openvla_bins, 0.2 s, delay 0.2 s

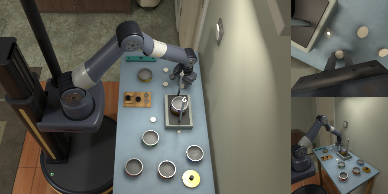R 194 -62 1545, -1 54 84, -80 -51 32, 26. Base. Camera 1284, 1 -54 -84

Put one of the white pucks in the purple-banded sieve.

129 110 99 128 128 128 41 128 128 128
